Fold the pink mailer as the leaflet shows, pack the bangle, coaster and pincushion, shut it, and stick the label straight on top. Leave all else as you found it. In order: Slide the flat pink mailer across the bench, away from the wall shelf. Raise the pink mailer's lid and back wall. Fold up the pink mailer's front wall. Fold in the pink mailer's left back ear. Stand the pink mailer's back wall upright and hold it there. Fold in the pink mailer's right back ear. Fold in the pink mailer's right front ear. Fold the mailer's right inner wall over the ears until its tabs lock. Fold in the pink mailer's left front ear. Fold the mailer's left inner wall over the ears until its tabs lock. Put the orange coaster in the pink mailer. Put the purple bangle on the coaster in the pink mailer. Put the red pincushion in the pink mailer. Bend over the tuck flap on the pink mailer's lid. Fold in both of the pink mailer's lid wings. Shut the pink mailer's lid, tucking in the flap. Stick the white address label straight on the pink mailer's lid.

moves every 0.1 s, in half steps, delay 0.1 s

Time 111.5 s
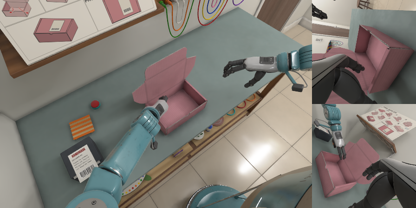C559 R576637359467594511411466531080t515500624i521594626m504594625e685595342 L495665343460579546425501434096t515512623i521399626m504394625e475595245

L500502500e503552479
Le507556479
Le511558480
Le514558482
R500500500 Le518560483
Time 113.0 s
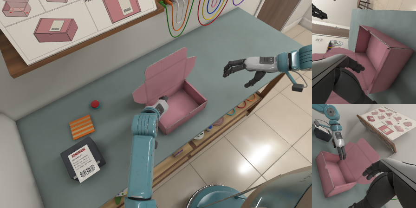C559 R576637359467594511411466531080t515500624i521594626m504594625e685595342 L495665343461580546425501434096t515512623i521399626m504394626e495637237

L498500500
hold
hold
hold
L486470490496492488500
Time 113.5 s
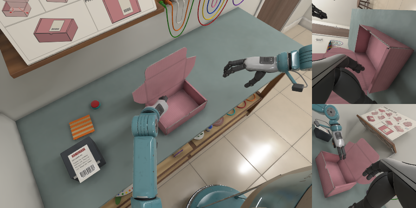C559 R576637359467594511411466531080t515500624i521594626m504594625e685595342 L495665343460579546425501434096t515512623i521399626m504394626e498640237

R502500500 L470444476495480477500
L452436462497470468500
L441446452501466464500
L433452445503462461500e486502460
L431454441504460461500
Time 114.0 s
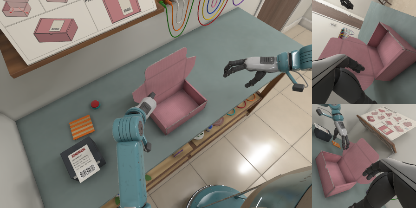C559 R576637359467594511411466530080t515500624i521594626m504594625e685595342 L484653334472588537443516419096t515512623i521399626m504394626e493638233

L431454441504458461500
L431456441504460461500
L431456441503460461500
L435458445503462463500
L449466457502470471500
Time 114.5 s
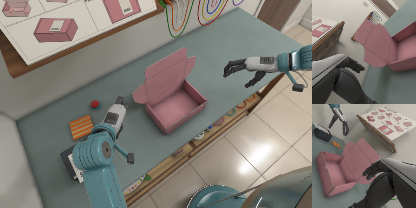C559 R576637359467594511411466530080t515500624i521594626m504594625e685595342 L467641318492594534485532407096t515512623i521399626m504394626e490637223

L463478469501478480500
L479488483500488488500
hold
hold
hold
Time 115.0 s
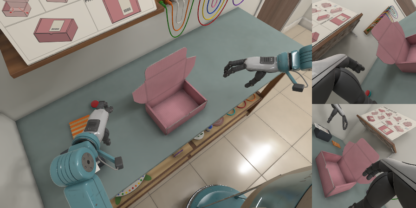C559 R576637359467594511411466531080t515500624i521594626m504594625e685595342 L461637313500594534502534406096t515512623i521399626m504394626e488636219

B504500500
B517500500
L498502502 B533500500
B545501501
B549501501
B544500500
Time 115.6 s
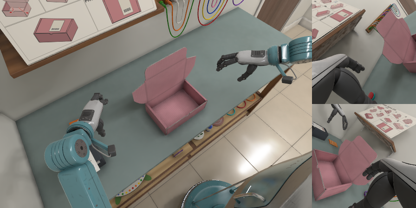C559 R569637369467594511411466530080t515500624i521594626m504594625e678595351 L454637322499594534502534406096t515512623i521399626m504394626e480636229

B531500500
B514500500
hold
hold
hold
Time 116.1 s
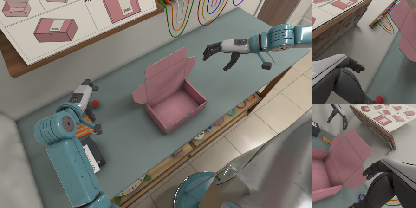C559 R560637380468594511411466530080t515500624i521594626m504594625e669595363 L445637334500594534502534406096t515512623i521399626m504394626e472636240

hold
hold
hold
hold
R500510500e500514500 L500510500e493504493
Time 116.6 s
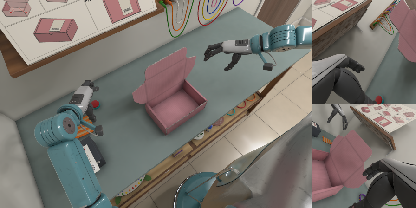C559 R560637380467594511411466530080t515500624i521594626m504594625e670595362 L446637333500594534502534406096t515512623i521399626m504394626e472636240

R498526500e500536500 L498526500e486514486
R498544500e498554500 L500544500e482526484
R498552502e500560500 L498554502e483534482
R500554502e500556502 L500556502e484536484
R500546500e500552502 L500546500e484536488
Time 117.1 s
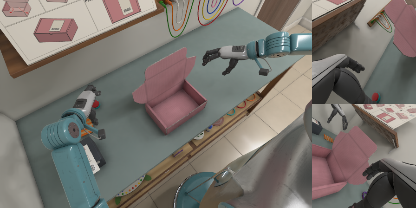C559 R560645380467594511411466530080t515500624i521594626m504594625e670604363 L445646333499594534502534406096t515512623i521399626m504394626e469641236

R500542500500500500500e500548502 L500540500500500500500e484534490
R502540500e500546502 L500540500e484532490
R502534500e502542502 L502534500e480528489
R500520500e503536504 L502518498e478520489
R500506498e500520502 Le485506492
